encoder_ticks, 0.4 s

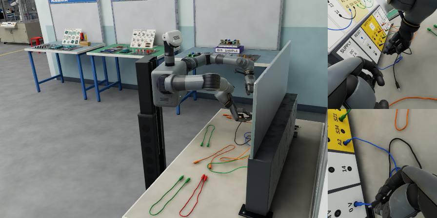R joints 96 41 -99 109 -135 81 73, 566 -43 122, 97 16 -19, -8 -54 -84, 0, tips 16 39 123, 25 60 126, 6 45 122, -14 43 57. L joints 48 81 -41 112 117 -58 -36, 542 197 179, 1 -13 -99, -33 93 -13, 15, tips 17 -24 108, 26 -68 109, 6 -44 75, -13 -41 67. Torso joints 662. Base. Camera 613 -1817 921, -30 87 -39, 95 30 -6
3135,2509,923,3290,516,2969,2875,0,16,39,123,25,60,126,6,45,122,-14,43,57,2591,2971,1586,3320,3379,1393,1641,15,17,-24,108,26,-68,109,6,-44,75,-13,-41,67,662,0,0,2048

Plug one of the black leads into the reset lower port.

3106,2561,865,3206,532,2967,2806,0,21,68,109,23,40,117,6,35,116,-13,42,57,2582,3083,1592,3316,3426,1327,1566,15,17,-25,108,26,-68,109,6,-43,74,-13,-41,67,663,0,0,2048
